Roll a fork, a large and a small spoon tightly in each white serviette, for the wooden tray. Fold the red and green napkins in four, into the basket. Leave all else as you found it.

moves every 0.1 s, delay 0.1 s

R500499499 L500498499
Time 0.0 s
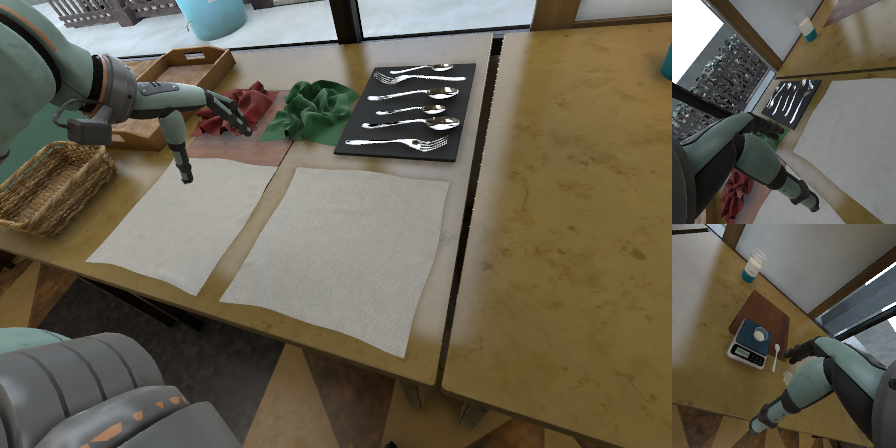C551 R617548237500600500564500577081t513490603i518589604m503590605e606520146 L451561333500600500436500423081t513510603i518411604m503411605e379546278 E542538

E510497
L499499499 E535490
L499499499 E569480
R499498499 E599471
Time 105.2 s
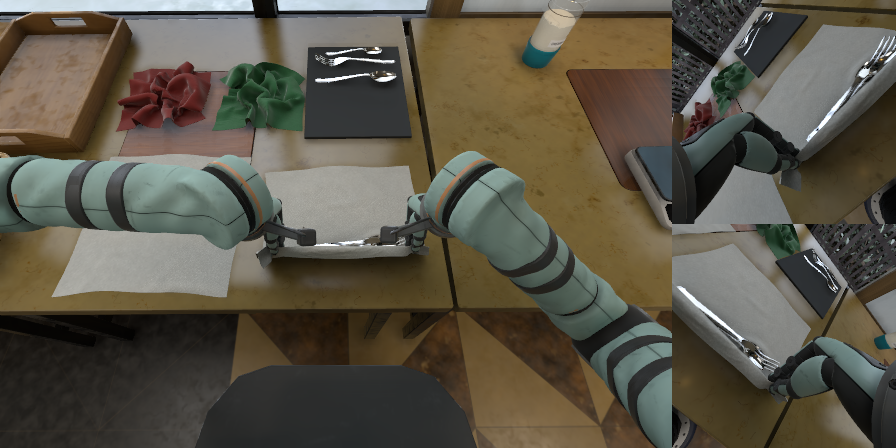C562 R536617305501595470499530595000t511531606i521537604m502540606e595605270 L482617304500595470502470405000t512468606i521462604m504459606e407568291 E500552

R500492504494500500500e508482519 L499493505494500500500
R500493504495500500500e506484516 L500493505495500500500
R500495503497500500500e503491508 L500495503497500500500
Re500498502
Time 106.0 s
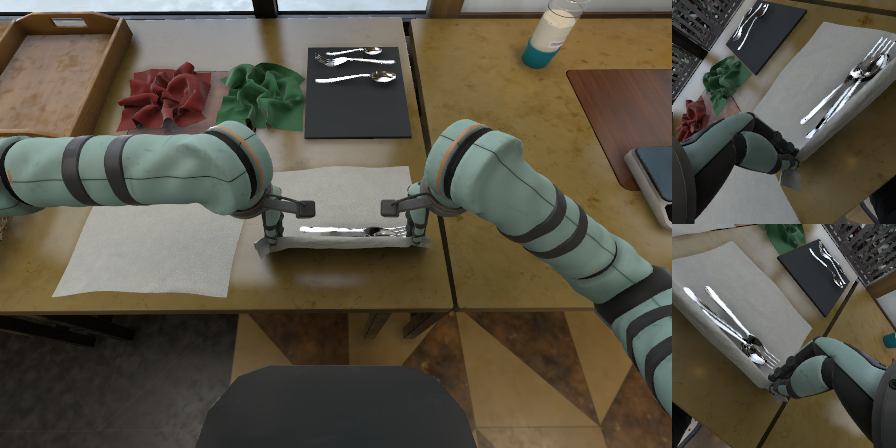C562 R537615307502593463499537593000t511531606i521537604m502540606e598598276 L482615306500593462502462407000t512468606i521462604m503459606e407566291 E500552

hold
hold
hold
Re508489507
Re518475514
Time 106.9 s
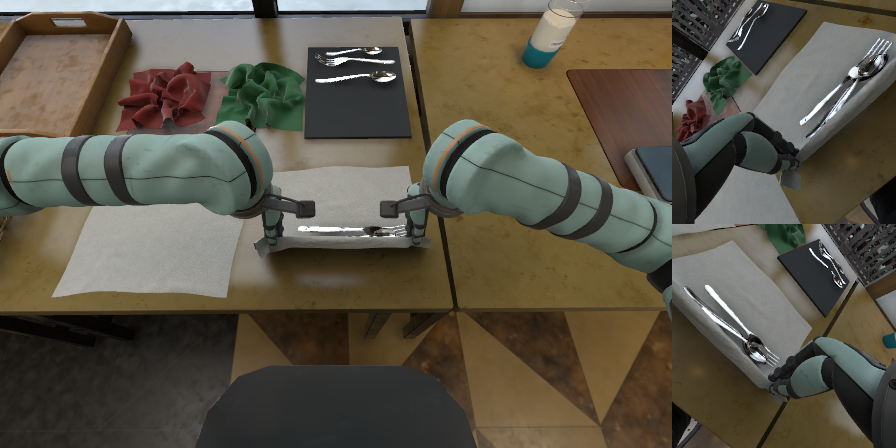C562 R536615307502593463499537593000t511531606i521537604m502540606e607580285 L482615306500593463502463407000t512468606i521462604m503459606e407566291 E500552

Re509465512
L500499499
hold
hold
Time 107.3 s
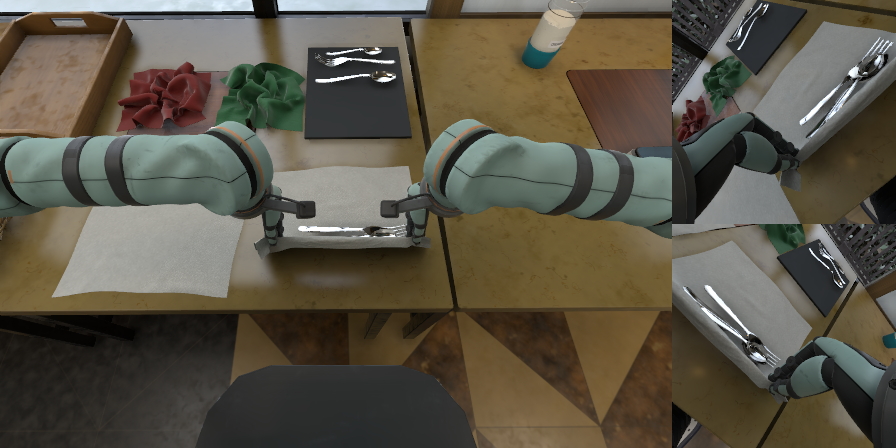C562 R536615307502593463499537593000t511531606i521537604m502540606e610571288 L482615306500593462502462407000t512468606i521462604m503459606e407566291 E500552

hold
R500499504498500500500 L500499505499500500500
R500500510497500500500 L500500511497500500500
R500500513496500501500 L500500513496500499500
R500500512496500501500 L499500513496500499500
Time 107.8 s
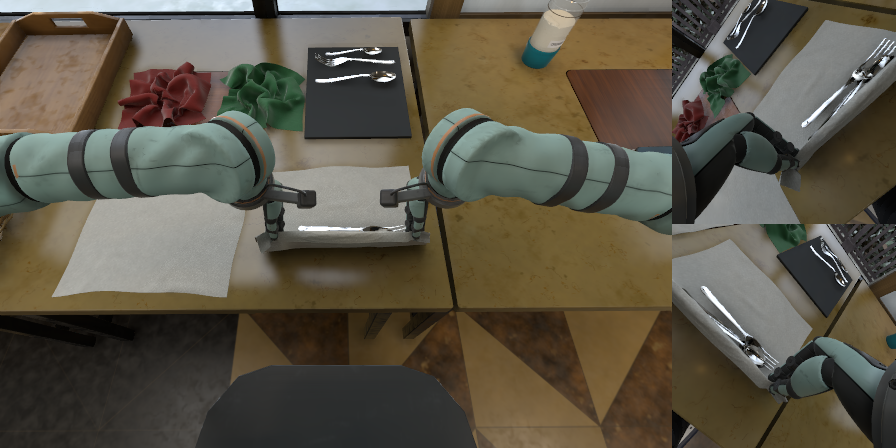C562 R536615311501591459499541591000t511531606i521537604m502540606e609571289 L482615310501591459501459409000t512468606i521462604m503459606e408566292 E500552

R500500512497500500500 L499500512497500500500
R500501512497500499500 L500501512497500500500
R500503510496500500500 L500503512497500500500
R500505510496500500500 L500505510496500500500
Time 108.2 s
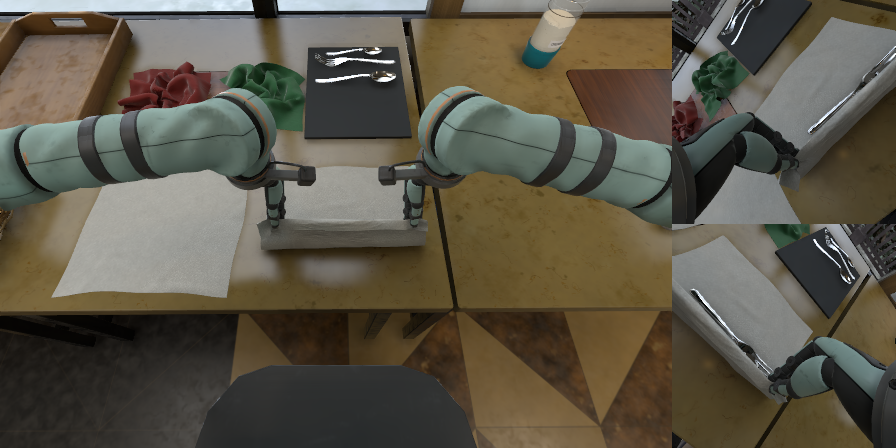C562 R536616316501589454499546589000t511531606i521537604m502540606e607571290 L482617315501589454501454411000t512468606i521462604m503459606e410567293 E500552

R500506510497500500500 L500506510496500500500
R500506509497500500500 L500506510497500500500
R500506509497500500500 L500506509497500500500
R500507509497500500500 L499507509497500500500
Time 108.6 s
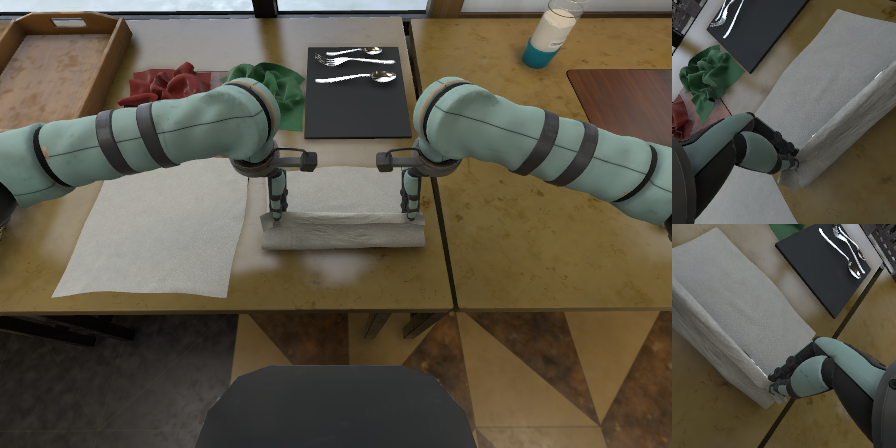C562 R536619321501586449499551586000t511531606i521537604m502540606e604573291 L482620320501586448501448414000t512468606i521462604m503459606e412568293 E500552

R500507507497500500500 L500507508497500500500
R500508506497500500500 L500508507497500500500
R500508505497500500500 L499508506497500500500
R500508505498500500500 L500508505498500500500
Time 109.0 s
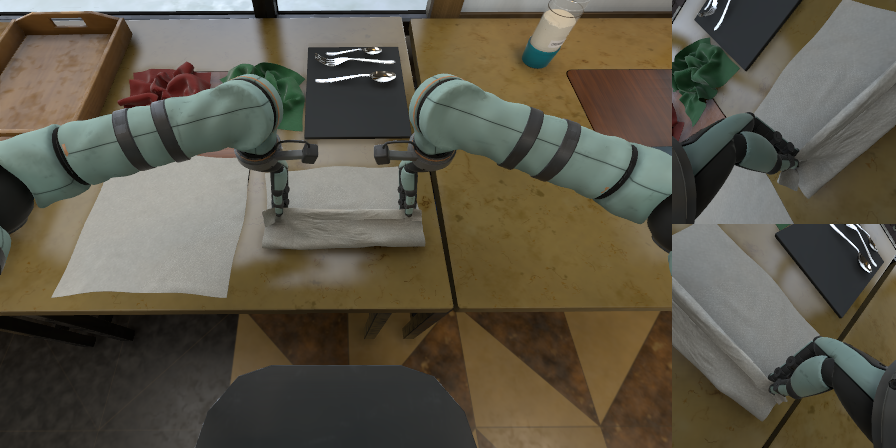C562 R536623324502583444499556583000t511531606i521537604m502540606e601575292 L481624323501583444501444417000t512468606i521462604m503459606e414571294 E500552

R500508505498500500500 L500508505498500500500
R500508504497500500500 L499508505498500500500
R500506502 L500507503498500500500
R500505501499500500500 L500505501498500500500
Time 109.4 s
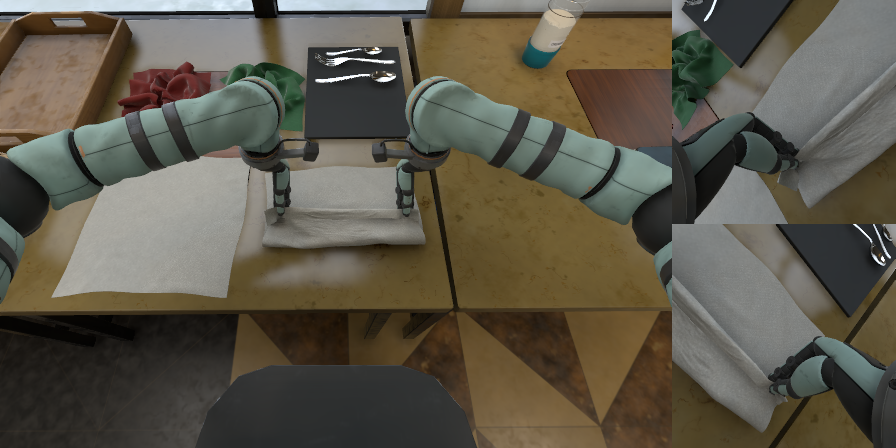C562 R536627326502581441499559581000t511531606i521537604m502540606e599577292 L481628326501581441501441419000t512468606i521462604m503459606e417573294 E500552

R500505500499500500500 L500504500
R500505499499500500500 L500504500499500500500
R500504499499500500500 L500505500
R500503500499500500500 L500504500499500500500
